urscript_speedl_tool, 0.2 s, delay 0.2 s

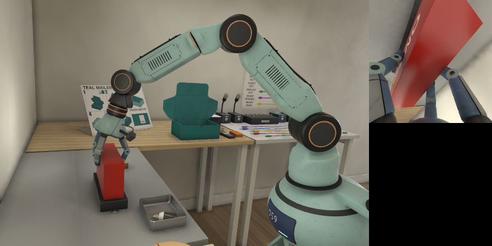R -237 301 784, -27 96 -11, -88 -30 -37, 35, tips 0 -64 146, 4 4 147, -5 4 146. Camera 412, 1 20 98, 100 -7 0

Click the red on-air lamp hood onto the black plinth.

speedl(in_tool([0.000, -0.010, 0.027, 0.00, 0.00, 0.00]), a=5)
rq_move(173)
set_thumb([0.000, 0.000, 0.000])
set_index([0.000, 0.000, 0.000])
set_middle([0.000, 0.000, 0.000])
